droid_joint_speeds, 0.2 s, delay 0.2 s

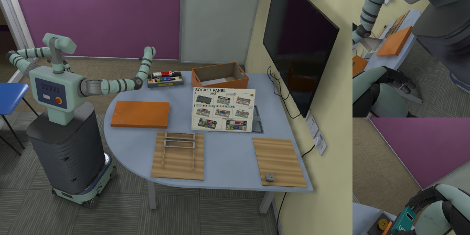R joints 67 49 -11 64 92 -96 9, 687 -333 168, 0 0 -100, 88 48 0, 37, tips 12 13 104, 20 63 105, 4 63 105. L joints 47 86 -33 127 139 -77 -33, 376 221 131, 0 0 -100, 17 99 0, 54, tips 13 -6 104, 20 -72 106, 5 -73 105. Torso joints 162. Base. Camera -1064 -1226 1419, 69 25 -68, 36 -93 2

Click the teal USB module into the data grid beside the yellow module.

[-0.32, 0.10, 0.13, 0.05, -0.02, 0.19, -0.38, 0.72, 0.000, 0.000, 0.000, 0.000, 0.000, 0.000, 0.000, 0.000, 0.000, -0.01, 0.02, 0.01, 0.03, 0.00, 0.02, 0.01, 0.34, 0.000, 0.000, 0.000, 0.000, 0.000, 0.000, 0.000, 0.000, 0.000, 0.000, 0.000, 0.000, 0.00]
